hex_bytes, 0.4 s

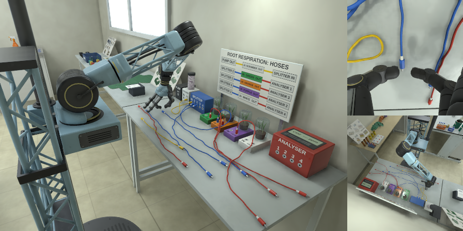R -75 617 1415, -9 99 5, -87 -5 -49, 22, tips 0 -24 158, 30 125 157, 0 22 160, -30 125 156. Base. Camera 659, 0 43 90, 100 0 0

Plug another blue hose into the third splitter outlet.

8157F881C7FE8037E2DB3800800800800800800800800800800800800800800800
